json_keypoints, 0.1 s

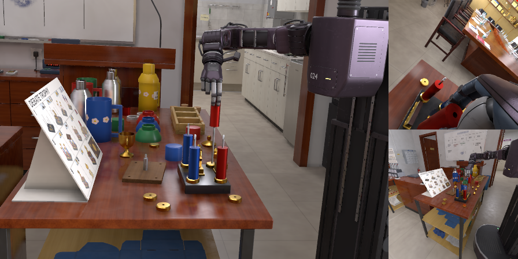R 374 -170 996, -1 1 -100, 46 89 1, 23, tips 12 20 105, 20 55 106, 5 55 105, -8 36 47, -18 35 43. Base. Camera 1051 1065 1245, -43 -87 -23, -90 43 5
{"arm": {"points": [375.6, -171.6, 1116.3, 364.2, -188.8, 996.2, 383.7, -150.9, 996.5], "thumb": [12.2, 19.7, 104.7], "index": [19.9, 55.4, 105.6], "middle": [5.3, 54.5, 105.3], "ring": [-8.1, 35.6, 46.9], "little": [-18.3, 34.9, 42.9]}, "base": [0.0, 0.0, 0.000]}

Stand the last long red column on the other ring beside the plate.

{"arm": {"points": [375.7, -171.3, 1110.1, 367.8, -181.8, 990.0, 380.3, -157.3, 990.2], "thumb": [12.6, 30.0, 102.7], "index": [19.1, 49.4, 103.9], "middle": [4.5, 50.4, 103.7], "ring": [-8.1, 35.7, 46.7], "little": [-17.8, 34.1, 43.7]}, "base": [0.0, -0.1, 0.000]}
